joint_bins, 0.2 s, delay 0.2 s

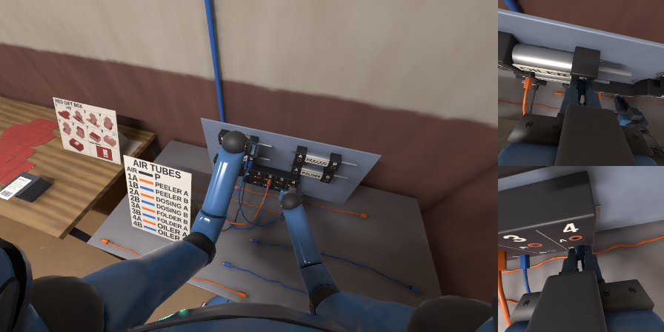R joints -12 4 87 -21 -56 33, 589 -173 826, 63 -17 -76, -26 -97 0, 16. L joints -19 25 103 -2 -88 3, 644 25 1063, 61 -18 -77, -27 -96 0, 16. Torso joints 718. Base. Camera 97 5 1638, 63 3 -78, 4 -100 0

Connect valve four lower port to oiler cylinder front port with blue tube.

129 131 122 128 131 128 0 128 130 123 128 130 128 1 128 128 128 128
